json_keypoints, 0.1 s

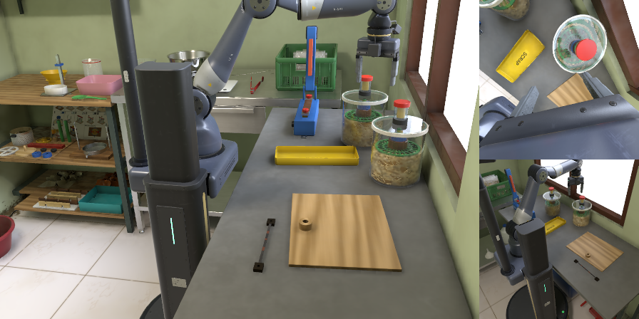R 137 -546 326, 0 0 -100, -32 -95 0, 90. Base. Camera -1236 -492 681, 88 24 -41, 25 -97 -5
{"arm": {"points": [137.0, -545.7, 446.3, 154.8, -493.3, 326.4, 119.9, -598.1, 326.3]}, "base": [0.0, 0.0, 0.000]}

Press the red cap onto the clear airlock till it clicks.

{"arm": {"points": [136.5, -539.9, 446.8, 154.1, -487.2, 327.0, 119.1, -592.0, 326.7]}, "base": [0.0, -0.1, 0.001]}
